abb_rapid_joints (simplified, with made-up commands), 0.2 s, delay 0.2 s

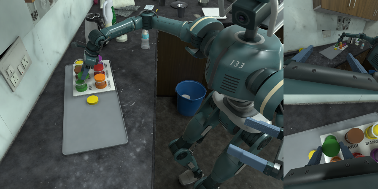R joints 86 67 -86 85 -106 67 34, 571 -453 965, 44 -10 -89, -22 -98 0, 56. L joints 19 48 42 118 -57 86 -30, 346 316 1240, 47 -88 -7, -88 -45 -16, 110. Torso joints 386. Base. Camera 682 512 1652, -30 -68 -67, -91 42 -1
T_ROB_R: MoveAbsJ [85.5,67.4,-85.9,85.5,-106.0,66.9,33.5], v10, fine, tool0;
T_ROB_R: g_MoveTo 55.8;
T_ROB_L: MoveAbsJ [19.1,48.3,42.1,118.0,-57.0,85.9,-30.0], v10, fine, tool0;
T_ROB_L: g_MoveTo 110.0;
Set_torso [386.4];
Set_base [0.0,0.0,0.0];

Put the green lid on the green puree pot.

T_ROB_R: MoveAbsJ [84.7,64.1,-86.0,80.2,-106.1,66.0,32.1], v150, fine, tool0;
T_ROB_R: g_MoveTo 54.1;
Set_base [-0.1,0.0,0.0];
